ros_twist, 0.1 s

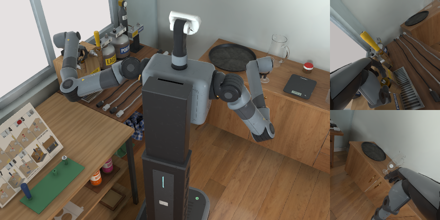R 511 -325 212, 0 0 -100, 100 0 0, 96, tips 17 -13 122, 29 106 123, 6 107 125, -18 107 121. L 304 657 276, -1 0 -100, -100 4 1, 10, tips 17 -27 107, 25 -64 108, 6 -45 64, -13 -42 57. Base. Camera -1064 -322 1395, 69 24 -68, 32 -95 -1

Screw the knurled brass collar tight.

right_twist: {linear: {x: 0.000, y: 0.000, z: 0.000}, angular: {x: 0.00, y: 0.00, z: 0.00}}
right_gripper: {position: 0.096}
right_thumb: {thumb_x: 0.000, thumb_y: 0.000, thumb_z: 0.000}
right_index: {index_x: 0.000, index_y: 0.000, index_z: 0.000}
right_middle: {middle_x: 0.000, middle_y: 0.000, middle_z: 0.000}
right_ring: {ring_x: 0.000, ring_y: 0.000, ring_z: 0.000}
left_twist: {linear: {x: 0.005, y: -0.009, z: -0.002}, angular: {x: -0.04, y: -0.01, z: -1.97}}
left_gripper: {position: 0.000}
left_thumb: {thumb_x: 0.000, thumb_y: 0.000, thumb_z: 0.000}
left_index: {index_x: 0.000, index_y: 0.000, index_z: 0.000}
left_middle: {middle_x: 0.000, middle_y: 0.000, middle_z: 0.000}
left_ring: {ring_x: 0.000, ring_y: 0.000, ring_z: 0.000}
cmd_vel: {linear: {x: 0.000, y: 0.000}, angular: {z: 0.00}}
